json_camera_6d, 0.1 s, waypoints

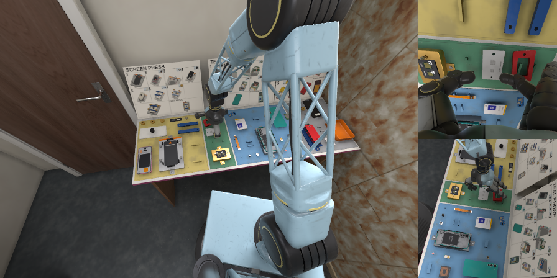R 30 -55 941, 0 55 84, -18 -82 54, 48, tips 0 -37 158, 30 122 160, 0 35 160, -30 125 156. Camera 816, 0 -54 -84
{"arm": {"position": [0.030, -0.055, 0.941], "rotation": [-0.984, 0.150, -0.095, -0.177, -0.825, 0.537], "gripper": 0.048, "thumb": [0.000, -0.037, 0.158], "index": [0.030, 0.122, 0.160], "middle": [0.000, 0.035, 0.160], "ring": [-0.030, 0.125, 0.156]}}

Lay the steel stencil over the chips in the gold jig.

{"arm": {"position": [0.028, -0.061, 0.948], "rotation": [-0.983, 0.156, -0.097, -0.183, -0.828, 0.529], "gripper": 0.048, "thumb": [0.000, -0.036, 0.159], "index": [0.030, 0.126, 0.156], "middle": [0.000, 0.035, 0.160], "ring": [-0.030, 0.125, 0.156]}}
